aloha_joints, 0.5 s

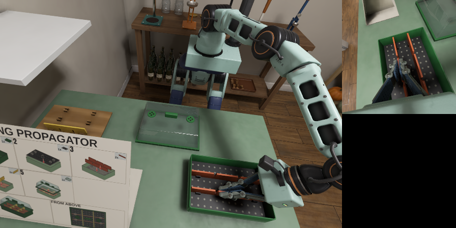R joints -26 76 -14 35 -21 83 113, 683 92 62, 2 -59 -81, -100 -5 1, 4. Torso joints 327. Base. Camera 858 -90 584, -65 -5 -76, -16 98 7
[-0.446, 1.327, -0.236, 0.607, -0.363, 1.446, 1.972, 0.03, 0.327, 0.000, 0.000, 0.000]

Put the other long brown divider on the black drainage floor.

[-0.448, 1.332, -0.237, 0.605, -0.364, 1.445, 1.975, 0.14, 0.327, 0.000, 0.000, 0.000]
